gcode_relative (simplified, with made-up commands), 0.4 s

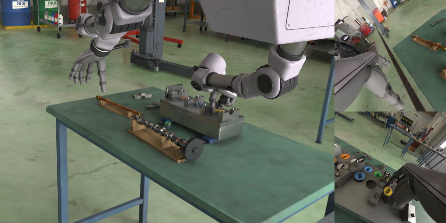R 517 -467 99, 17 0 -98, 0 -100 0, 12, tips 15 26 124, 22 62 125, 5 45 63, -12 43 56, -28 40 51. L 706 -47 209, 0 0 -100, -100 0 0, 96, tips 15 12 123, 26 -105 124, 5 -106 125, -16 -106 122, -40 -102 103. Base. Camera -465 698 609, 69 -64 -33, -66 -75 6

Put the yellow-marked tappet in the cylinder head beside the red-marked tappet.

T1 G91 G1 X0.4 Y0.0 Z1.2 A0.0 B0.0 C0.0 S10.9
T1 M100 (thumb) -3.3 -19.1 5.0
T1 M100 (index) 0.8 16.8 5.8
